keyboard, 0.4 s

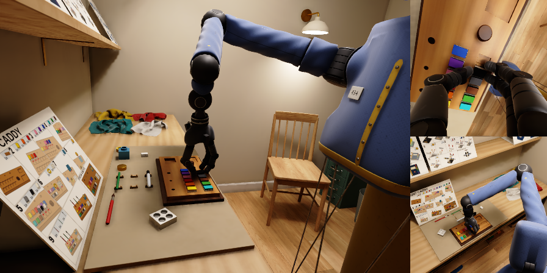R 7 372 801, 5 99 14, 83 -12 54, 23, tips 0 -23 177, 15 21 177, -15 24 178. Base. Camera 1237, 2 30 96, 100 -8 0

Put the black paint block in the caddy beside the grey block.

> z5 thumb 0 -5 1 index 0 3 0 middle 0 6 1
